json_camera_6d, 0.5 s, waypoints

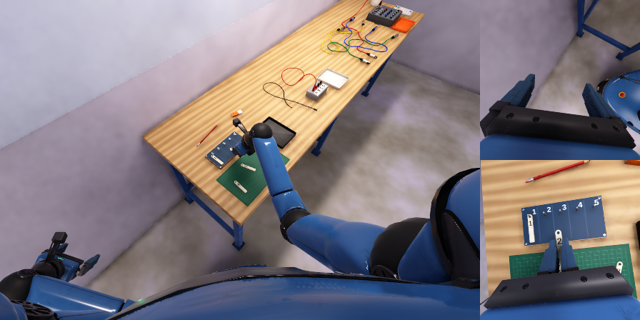R -15 -41 917, -39 22 90, 62 -66 43, 11. L -515 302 677, -16 10 98, 91 40 11, 94. Base. Head -11 57. Camera 806, 0 -54 -84
{"right": {"position": [-0.015, -0.041, 0.917], "rotation": [-0.681, -0.723, -0.117, 0.623, -0.655, 0.427], "gripper": 0.011}, "left": {"position": [-0.515, 0.302, 0.677], "rotation": [0.379, -0.913, 0.150, 0.912, 0.396, 0.109], "gripper": 0.094}, "base": [0.000, 0.000, 0.000], "head": [-0.189, 0.996]}

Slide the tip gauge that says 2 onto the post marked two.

{"right": {"position": [-0.074, -0.045, 0.930], "rotation": [-0.655, -0.749, -0.102, 0.659, -0.632, 0.407], "gripper": 0.000}, "left": {"position": [-0.516, 0.302, 0.677], "rotation": [0.379, -0.913, 0.149, 0.912, 0.396, 0.109], "gripper": 0.094}, "base": [0.000, 0.000, 0.000], "head": [-0.189, 0.996]}
